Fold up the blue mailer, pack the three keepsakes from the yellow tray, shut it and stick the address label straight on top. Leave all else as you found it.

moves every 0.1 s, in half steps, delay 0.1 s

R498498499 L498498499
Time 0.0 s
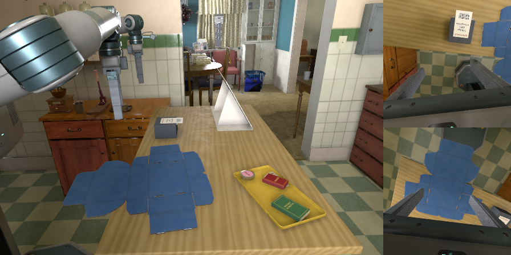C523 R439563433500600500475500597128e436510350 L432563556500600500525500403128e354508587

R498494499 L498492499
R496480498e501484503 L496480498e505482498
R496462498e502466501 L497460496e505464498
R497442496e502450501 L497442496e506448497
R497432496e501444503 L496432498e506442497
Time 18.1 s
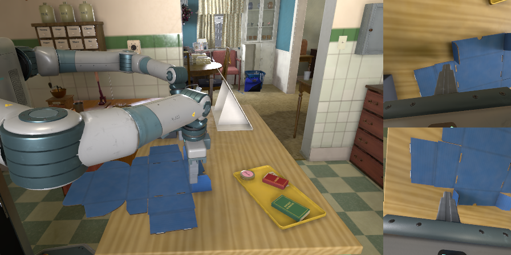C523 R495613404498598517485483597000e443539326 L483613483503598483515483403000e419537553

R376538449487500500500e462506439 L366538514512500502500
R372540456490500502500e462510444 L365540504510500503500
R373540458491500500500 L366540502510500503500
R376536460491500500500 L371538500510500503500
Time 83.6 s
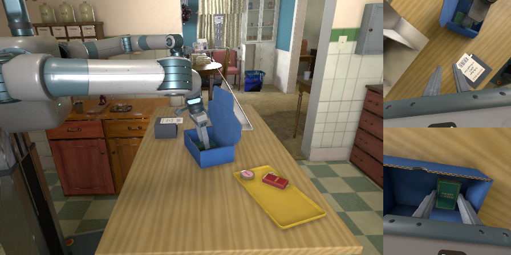C523 R511629499520598506470500595060e484533416 L490583554519597482433499426030e406521612

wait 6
R499498497
hold
hold
R497466496
R496432495
R494396495e502436492
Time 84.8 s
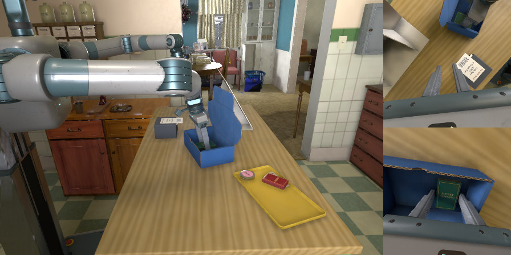C523 R511629499520598506470500595068e484533416 L490583554519597482433499426030e406521612

R492380489e500424482
R500380466e501424464
R507396434
R521430396
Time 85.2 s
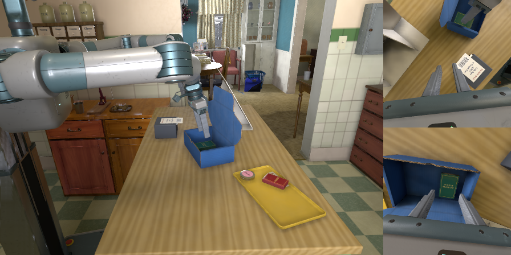C523 R510612497520598507470500595068e484521412 L490583554519597482433499426030e406521612

R529462366
R534484349e492490369
R538494341e484494366
R538498341e477498366
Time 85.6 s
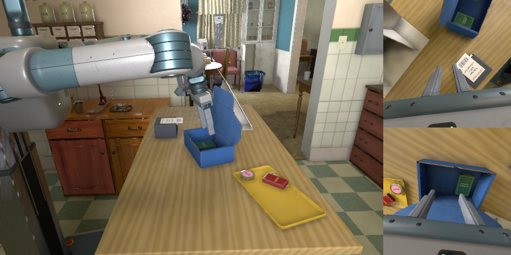C523 R514603479520598507470500595068e484516393 L490583554519597482433499426030e406521612

R539498342500500500529e473506371
R551500346e469508382
R569500355498494499500
R593502377498478499500
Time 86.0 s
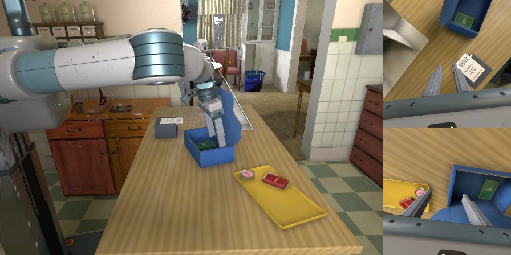C523 R521603453520598507469499595097e479515371 L490583554519597482433499426030e406521612

R615502400498460499500
R633504423500450500500
R644504440500446500500
R642504452499446497500e525540560
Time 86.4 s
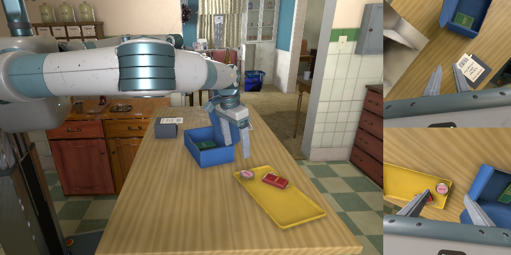C523 R539603435518598510453500588097e476519362 L490583554519597483433500426030e406521612

R636502460499448497500e532540586
R613502469499456497500e527538591
R589500477499466497500e525532590
R555500486499478497500
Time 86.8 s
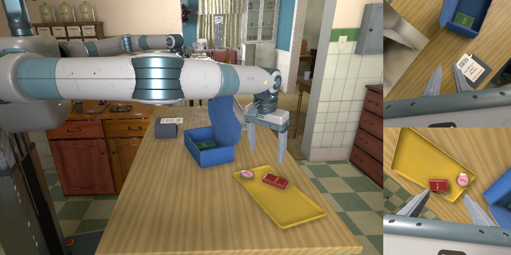C523 R561604428514598515430499571097e480526372 L490583554519597483433500426030e406521612

hold
hold
hold
hold
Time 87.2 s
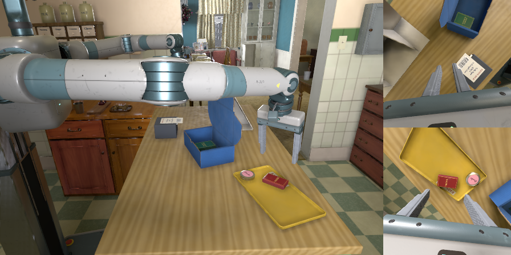C523 R568605426513598516423499564097e482528379 L490583554519597482433500426030e406521612

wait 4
R496498500
hold
hold
R494526499501500498497
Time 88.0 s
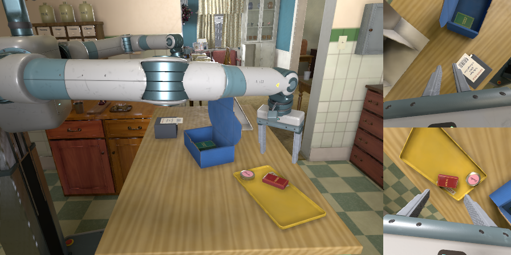C523 R568605426513598516423500564097e482528379 L490583554519597482433500426030e406521612

R493554496
R489580494500502500497
R490588493500502500497
R493582496
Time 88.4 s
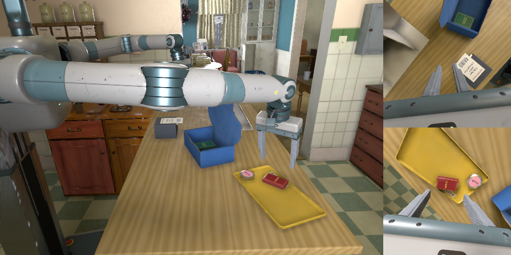C523 R568612426514598516424500565092e482532379 L490583554519597482433500426030e406521612

R495574497
R496564498e503540529
R496556500
R496538500
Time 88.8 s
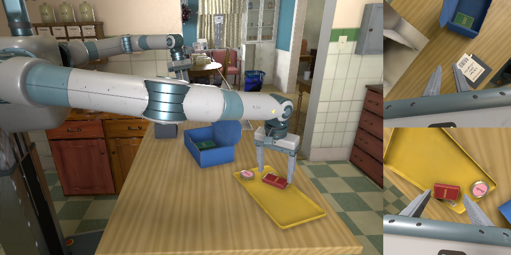C523 R567625426513598516424500565091e482539380 L490583554519597483433500426030e406521612

hold
R496506498
R496500498
hold
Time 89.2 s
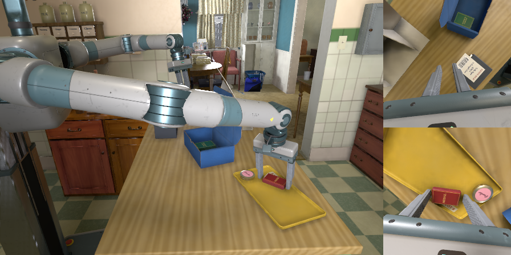C523 R567630426514598516424500565091e482542382 L490583554519597482433500426030e406521612

R496498498500500500497
hold
R496498498500500500497
hold
